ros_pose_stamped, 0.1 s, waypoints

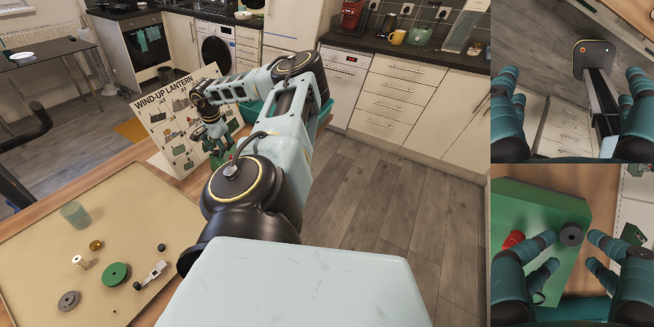R 226 -688 100, -8 -12 -99, 83 -56 0, 32, tips 18 -24 131, 19 24 131, -19 24 131, -19 -24 131. L 329 226 344, 0 0 -100, 0 -100 0, 112, tips 19 66 131, 19 -66 131, -19 -66 131, -19 66 131. Base. Head -83 44. Camera 62 -83 623, 9 -71 -69, -99 -12 0
right_pose: {position: {x: 0.2262, y: -0.6876, z: 0.0996}, orientation: {x: 0.880, y: 0.469, z: -0.065, w: 0.035}}
right_gripper: {position: 0.0319}
right_thumb: {thumb_x: 0.0182, thumb_y: -0.0241, thumb_z: 0.1313}
right_index: {index_x: 0.0186, index_y: 0.0240, index_z: 0.1309}
right_middle: {middle_x: -0.0186, middle_y: 0.0239, middle_z: 0.1308}
right_ring: {ring_x: -0.0186, ring_y: -0.0238, ring_z: 0.1307}
left_pose: {position: {x: 0.3288, y: 0.2263, z: 0.3443}, orientation: {x: -1.000, y: 0.000, z: 0.001, w: 0.000}}
left_gripper: {position: 0.1117}
left_thumb: {thumb_x: 0.0186, thumb_y: 0.0661, thumb_z: 0.1310}
left_index: {index_x: 0.0186, index_y: -0.0661, index_z: 0.1310}
left_middle: {middle_x: -0.0186, middle_y: -0.0661, middle_z: 0.1310}
left_ring: {ring_x: -0.0186, ring_y: 0.0661, ring_z: 0.1310}
base: {forward: 0.0000, left: 0.0000, turn_left: 0.000}
head: {pan: -1.450, tilt: 0.767}

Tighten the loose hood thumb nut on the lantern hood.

right_pose: {position: {x: 0.2264, y: -0.6876, z: 0.0994}, orientation: {x: 0.875, y: 0.478, z: -0.065, w: 0.034}}
right_thumb: {thumb_x: 0.0182, thumb_y: -0.0249, thumb_z: 0.1309}
right_index: {index_x: 0.0186, index_y: 0.0246, index_z: 0.1306}
right_middle: {middle_x: -0.0186, middle_y: 0.0235, middle_z: 0.1308}
right_ring: {ring_x: -0.0186, ring_y: -0.0240, ring_z: 0.1308}
left_pose: {position: {x: 0.3287, y: 0.2260, z: 0.3444}, orientation: {x: -1.000, y: 0.000, z: 0.000, w: 0.000}}
head: {pan: -1.448, tilt: 0.766}
